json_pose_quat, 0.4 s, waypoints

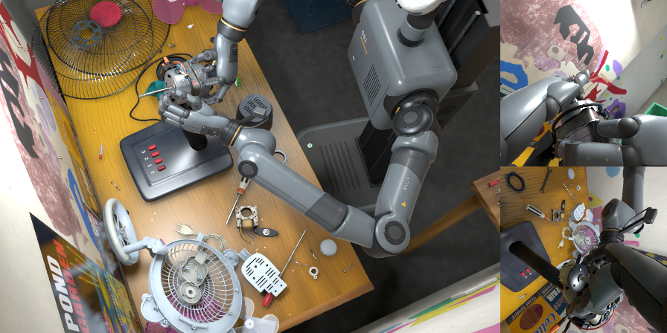R 588 31 388, 76 -9 -64, -18 92 -35, 73, tips 17 1 124, 27 89 125, 6 91 125, -14 43 57. L 631 55 412, 25 -97 3, -93 -25 -26, 0, tips 67 -95 79, 27 -81 105, 6 -84 111, -16 -79 105. Base. Camera 646 655 1384, -12 -36 -93, -98 22 4
{"right": {"position": [0.588, 0.031, 0.388], "rotation": [0.404, -0.157, 0.893, -0.124], "gripper": 0.073, "thumb": [0.017, 0.001, 0.124], "index": [0.027, 0.089, 0.125], "middle": [0.006, 0.091, 0.125], "ring": [-0.014, 0.043, 0.057]}, "left": {"position": [0.631, 0.055, 0.412], "rotation": [0.358, 0.491, -0.496, 0.620], "gripper": 0.000, "thumb": [0.067, -0.095, 0.079], "index": [0.027, -0.081, 0.105], "middle": [0.006, -0.084, 0.111], "ring": [-0.016, -0.079, 0.105]}, "base": [0.000, 0.000, 0.000]}

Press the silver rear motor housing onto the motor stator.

{"right": {"position": [0.592, 0.034, 0.396], "rotation": [0.404, -0.157, 0.893, -0.123], "gripper": 0.058, "thumb": [0.020, 0.051, 0.115], "index": [0.025, 0.062, 0.122], "middle": [0.005, 0.063, 0.120], "ring": [-0.013, 0.043, 0.057]}, "left": {"position": [0.627, 0.054, 0.412], "index": [0.027, -0.080, 0.104], "ring": [-0.016, -0.078, 0.106]}}
